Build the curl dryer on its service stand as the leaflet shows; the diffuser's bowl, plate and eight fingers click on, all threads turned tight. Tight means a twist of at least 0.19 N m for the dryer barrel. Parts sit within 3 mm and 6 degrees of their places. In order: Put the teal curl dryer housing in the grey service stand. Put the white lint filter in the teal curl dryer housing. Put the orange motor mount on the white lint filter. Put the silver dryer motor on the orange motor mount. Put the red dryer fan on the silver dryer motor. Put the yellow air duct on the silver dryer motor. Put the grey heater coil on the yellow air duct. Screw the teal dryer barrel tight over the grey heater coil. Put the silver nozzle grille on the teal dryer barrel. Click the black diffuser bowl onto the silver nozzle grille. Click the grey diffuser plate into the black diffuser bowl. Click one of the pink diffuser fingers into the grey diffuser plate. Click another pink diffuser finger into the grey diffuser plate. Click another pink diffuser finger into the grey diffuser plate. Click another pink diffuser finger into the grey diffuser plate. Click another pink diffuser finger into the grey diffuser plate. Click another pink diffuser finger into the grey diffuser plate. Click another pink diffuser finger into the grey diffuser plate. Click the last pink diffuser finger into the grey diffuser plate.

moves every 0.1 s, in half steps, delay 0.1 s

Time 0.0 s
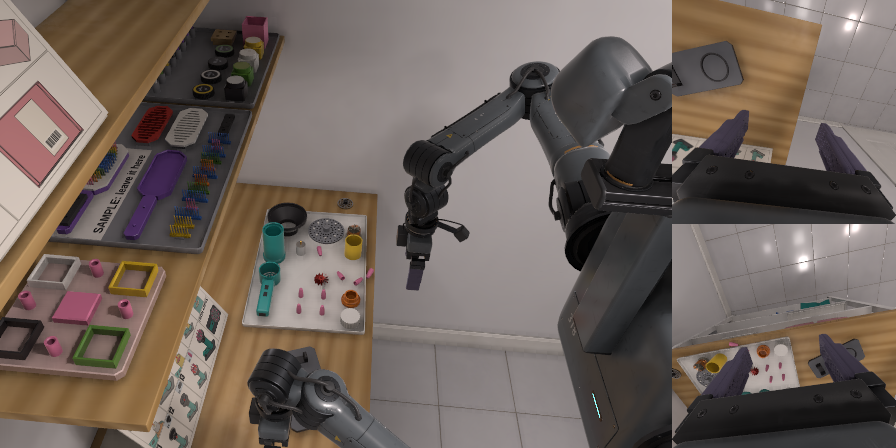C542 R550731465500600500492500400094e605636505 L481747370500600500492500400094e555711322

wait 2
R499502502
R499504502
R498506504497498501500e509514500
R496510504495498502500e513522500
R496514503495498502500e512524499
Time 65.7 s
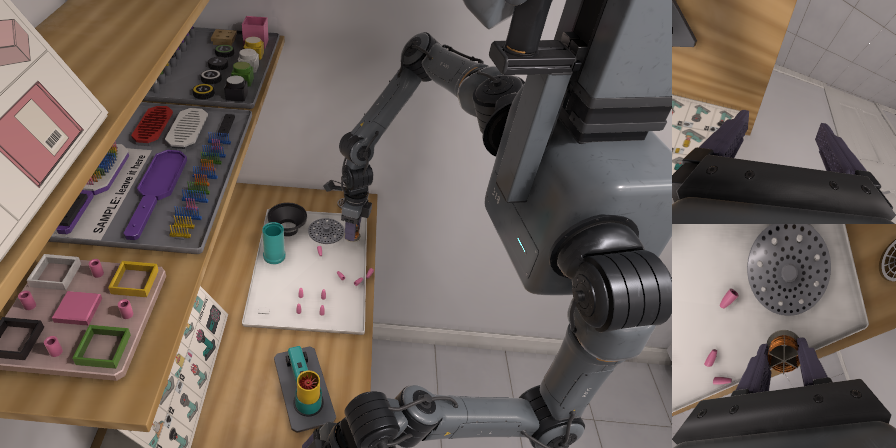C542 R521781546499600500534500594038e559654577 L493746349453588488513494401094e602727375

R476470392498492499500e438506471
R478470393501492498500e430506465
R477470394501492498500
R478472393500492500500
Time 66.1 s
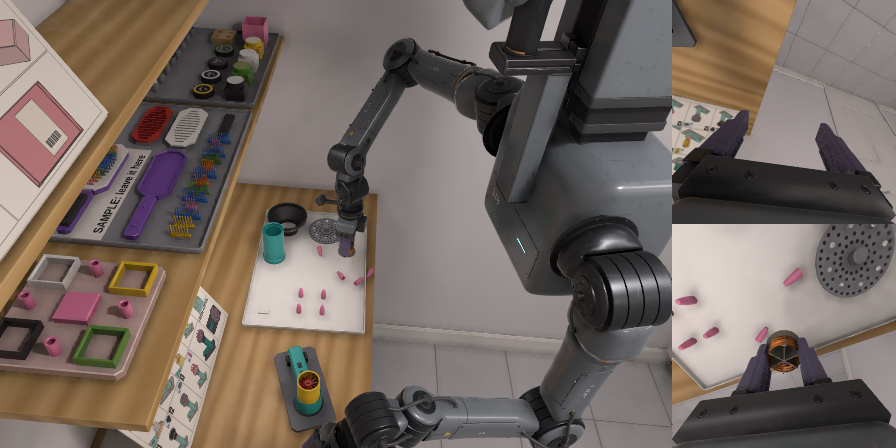C542 R515774523500600500528500596038e546656571 L493746349454588488513494401094e602728375

R478472393500492500500
R478470393500490500500
R478470393500490500500e427506428
R477470394500492500500e428502419
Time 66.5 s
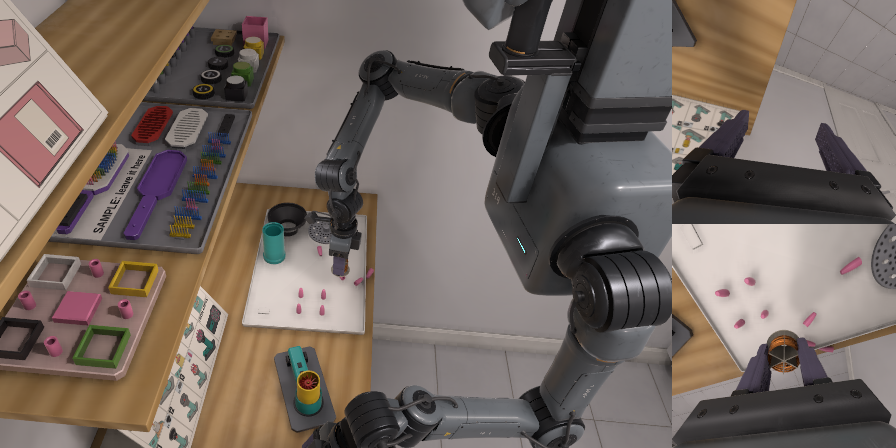C542 R511768499500600500521500598038e531660559 L493746349453588488513494401094e602728374

R475470394500492500500e435502416
R478470393500492500500e441502412
R478470393500492500500e445496408
R478470393500492500500e452494404
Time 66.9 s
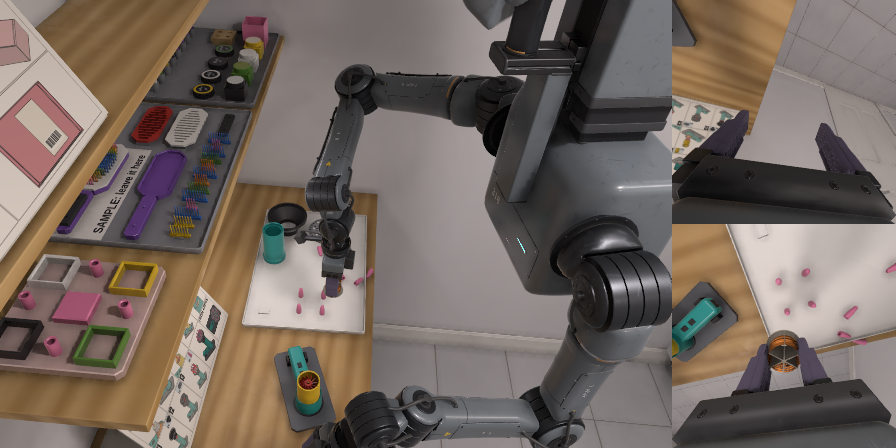C542 R506761475499600500515500599038e516660540 L493746349453588488513494401094e602728374

R478472393500492500500e456482400
R476476392500492500500e461472391
R476484392500492500500e471482392
R477496390500492500500e483498391
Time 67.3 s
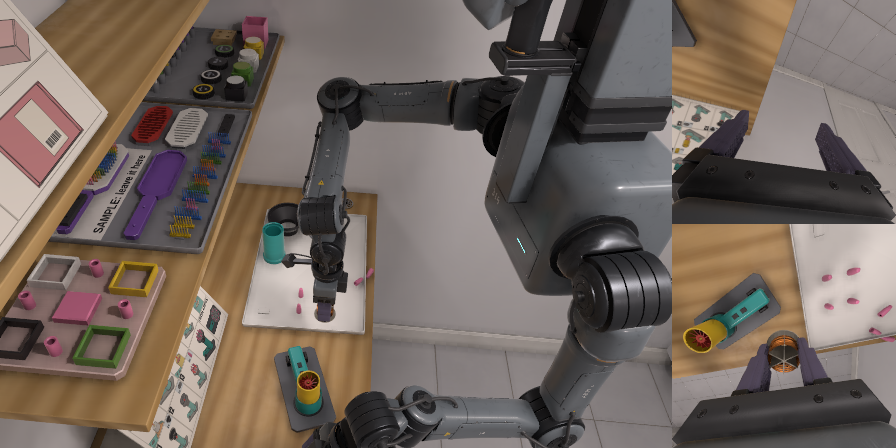C542 R500755451500600500509500600038e506656518 L493746349454588488513494401094e602728374

R479508391500494500500e493508389
R479518398498494499500
R480526410
R486526430499496502500
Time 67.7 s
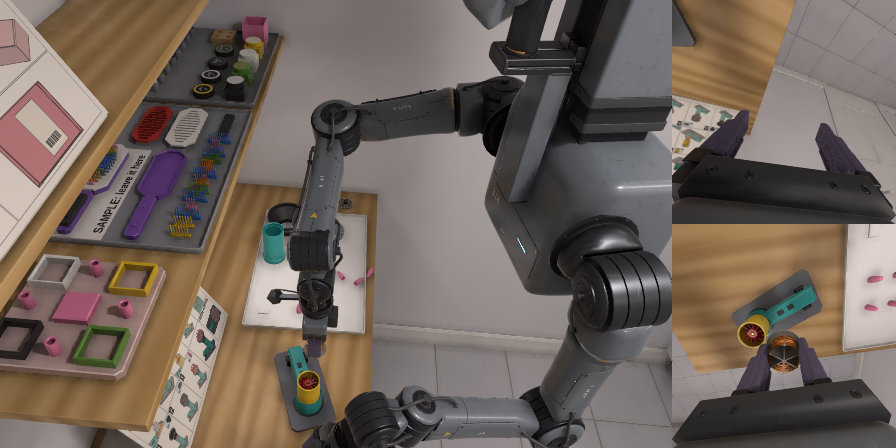C542 R496756427500600500504499600038e504657493 L493746349454588488513494401094e602728374

R489518454
R494510477
hold
hold
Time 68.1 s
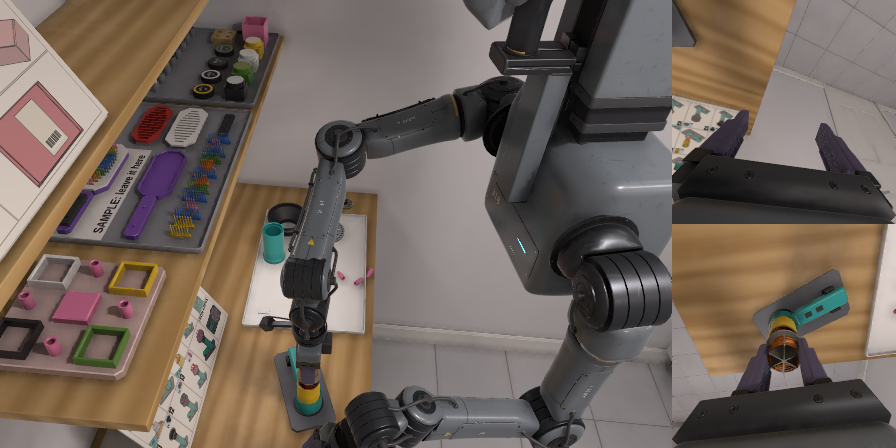C542 R493760416500600500502500600038e506660481 L493746349454588488513494401094e602728375

hold
hold
hold
R500510500
R500520500
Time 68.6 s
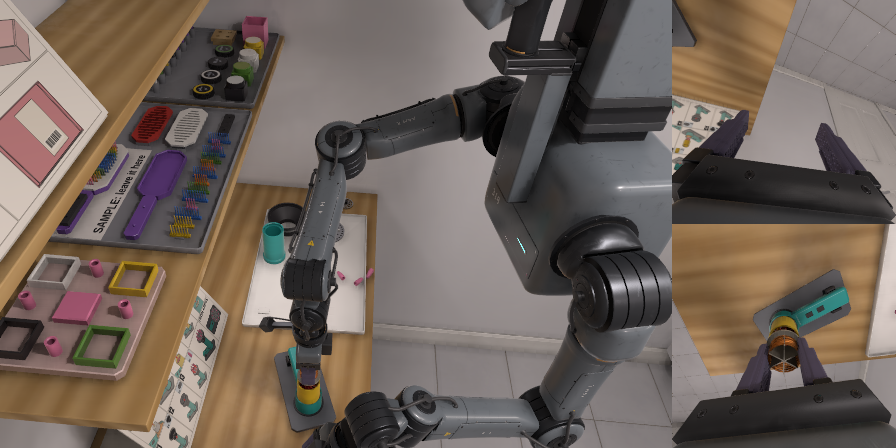C542 R493761416500600500502500600038e506661481 L493746349453588488513494401094e602728375

R500524500
R498522499
R500514500
hold
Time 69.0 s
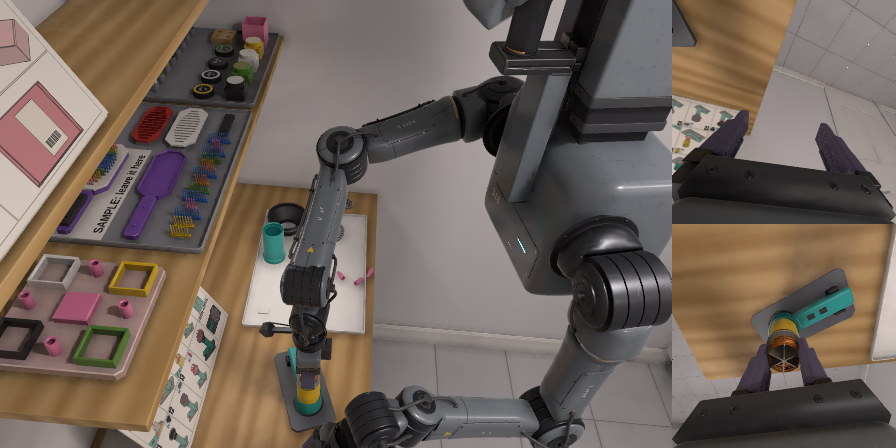C542 R493765416500600500502500600038e507663480 L493746349453588488513494401094e602728375

hold
R499502502500500500534
hold
hold
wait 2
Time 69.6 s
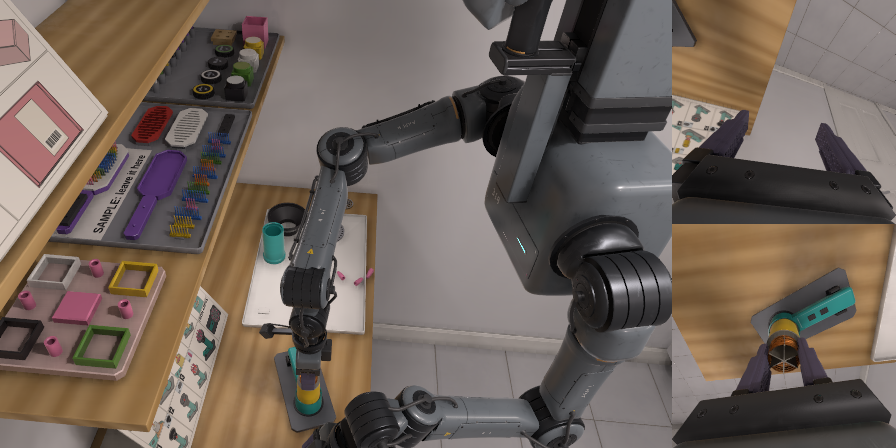C542 R493766416500600500502500600039e507663480 L493746349454588488513494401094e602728375

hold
hold
hold
R500492500
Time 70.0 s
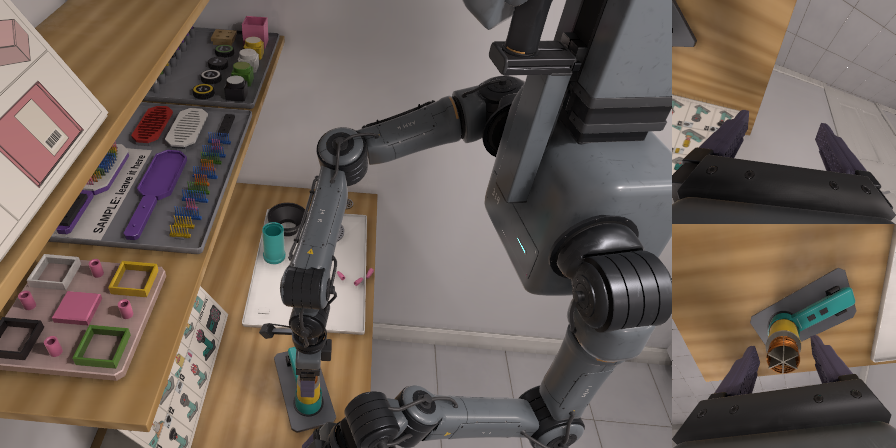C542 R493766416500600500502500600072e507664480 L493746349454588488513494401094e602728375

R500480500
R500462500
R500442500
R500420500e487446512
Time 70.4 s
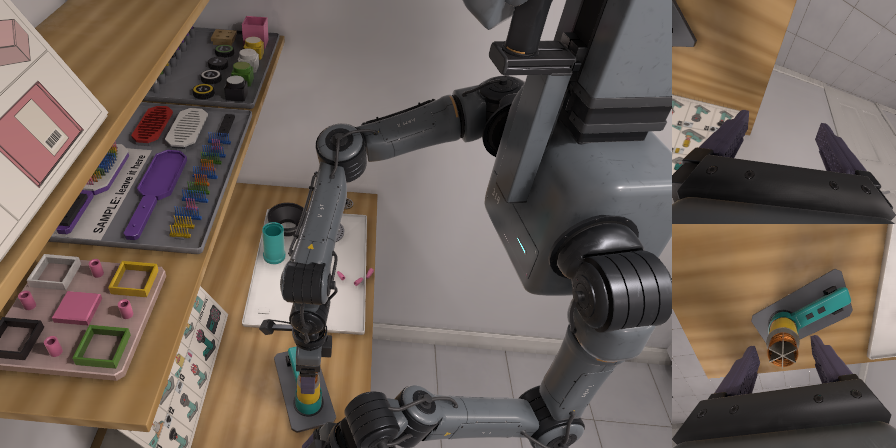C542 R493761416499600500502500600072e507661481 L493746349453588488513494401094e602728375

R500402500e487420504
R500394509e491394513
R501394525e495386524
R506414555e498410553 Le499502502
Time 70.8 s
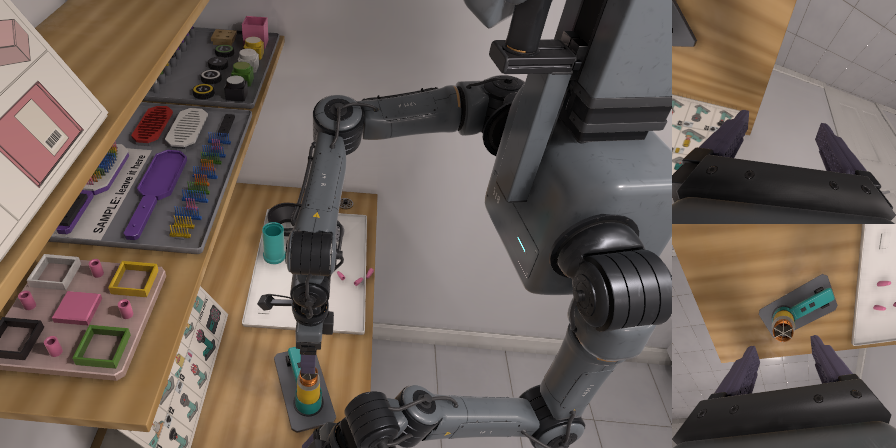C542 R493741417499600500502500600072e504644484 L493746349453588488513494401094e602727375

R507448584e501432579
R509480607501498498500e504456594
R504496614e507478606
R499510614e512494606
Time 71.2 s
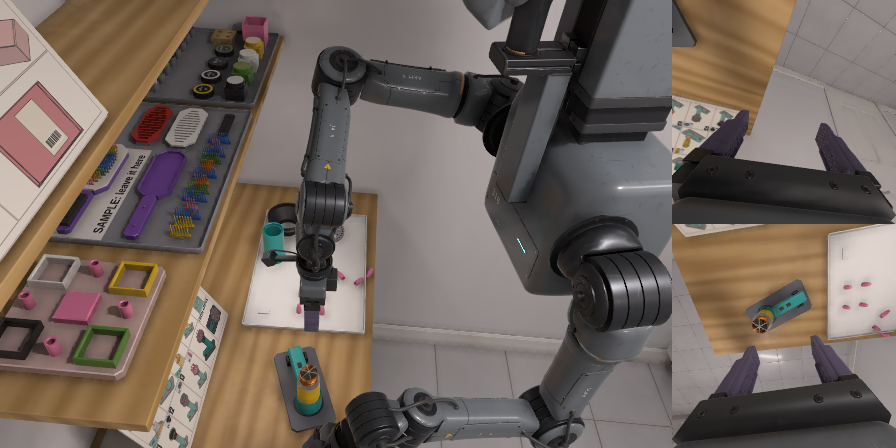C542 R494728434499600500502500600072e504628500 L493746349453588489513494401094e602728375

R496516614
R491520612501498498500
R485524611e527520594
R479528608
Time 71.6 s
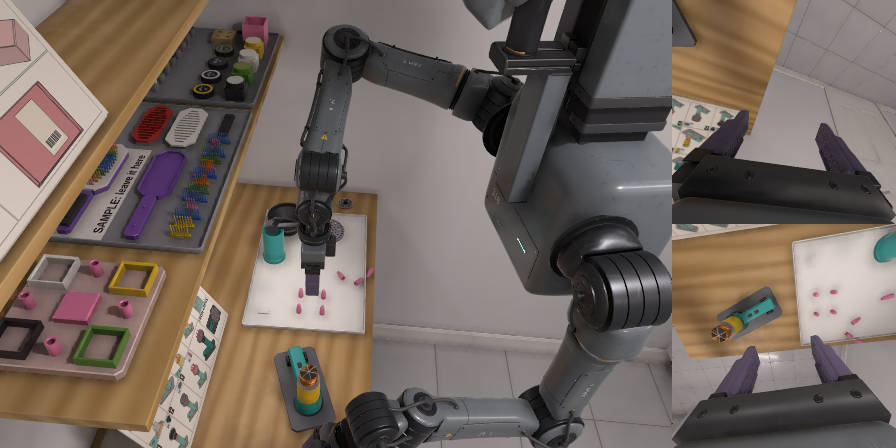C542 R493731459500600500501500600072e508628523 L493746349453588489513494401094e602728375

R476532606
R471534606500498500500
R468536605
R465540601e529512548
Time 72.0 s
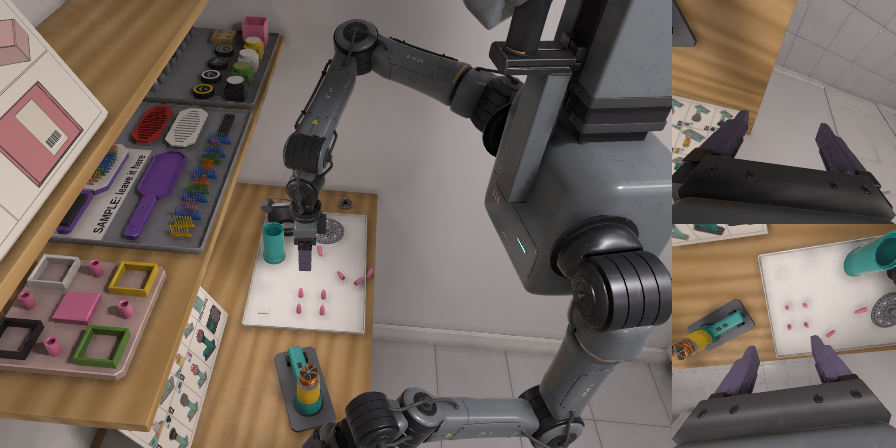C542 R488738483500600500500500600072e515633541 L493746349453588489513494401094e602728375

R462542597e528520543
R459544596e527536540
R457548595500498500500
R454548591
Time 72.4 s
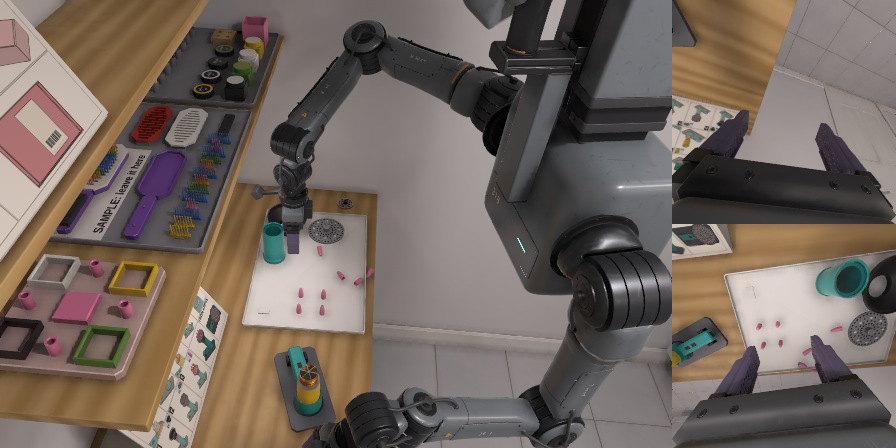C542 R480747505500600500499500600072e522638551 L493746349454588489513494401094e602728375

R453548590e507536508
R454548587e504536502
R459544578e495530493
R466534559
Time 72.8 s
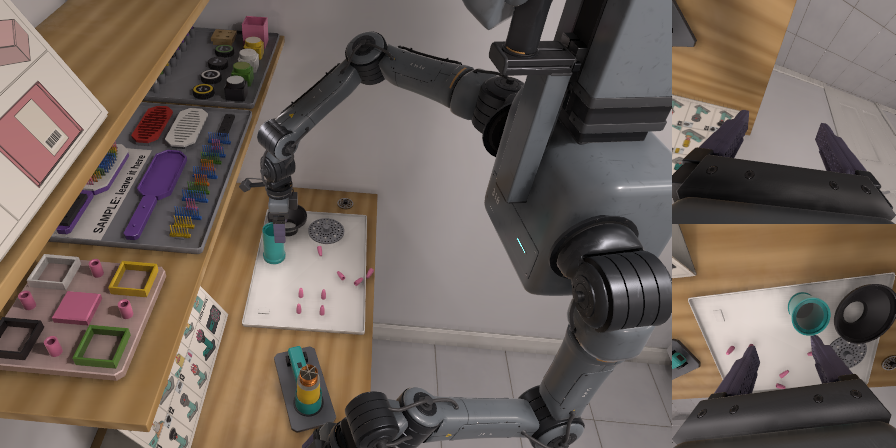C542 R470758525501600500498500600072e523646553 L493746349453588488513494401094e602728375

R479524538
R487512521
hold
hold
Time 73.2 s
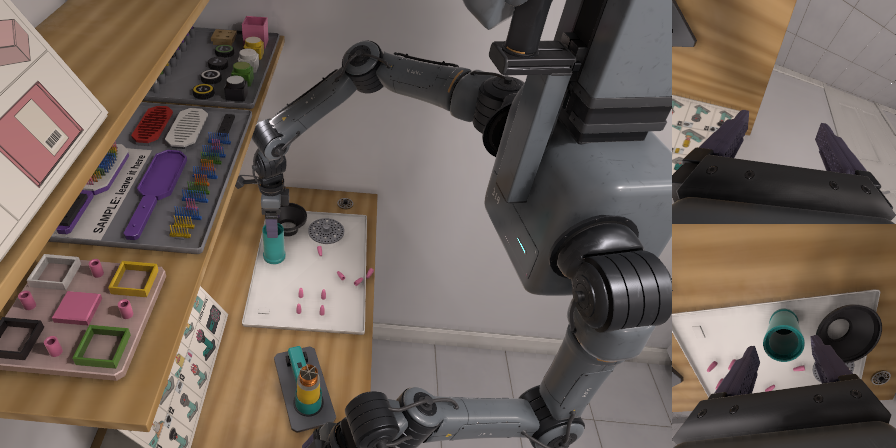C542 R464764535501600500498500600072e521650551 L493746349454588488513494401094e602728375

hold
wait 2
R499508497500498500500
R499518497
R501528498
